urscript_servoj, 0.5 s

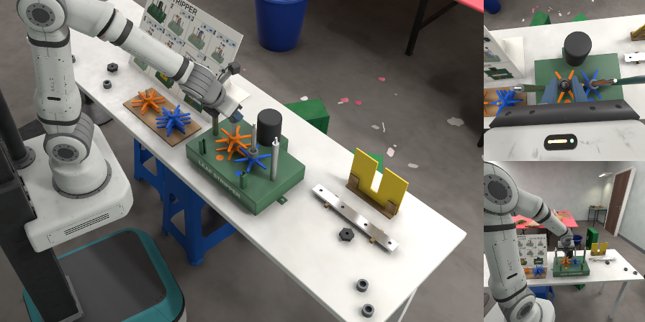R joints 27 0 132 46 30 103, 481 -125 199, 53 13 -84, 24 -97 0, 27. Torso joints 431. Base. Camera -46 -1087 1252, 33 57 -75, 87 -49 1
servoj([0.4684, 0.0043, 2.2990, 0.7966, 0.5180, 1.7902])
rq_move(193)
set_torso([0.431])
set_base([0.000, 0.000, 0.0000])

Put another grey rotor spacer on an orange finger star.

servoj([0.4700, 0.1182, 2.3723, 1.1038, 0.4077, 1.4469])
rq_move(215)
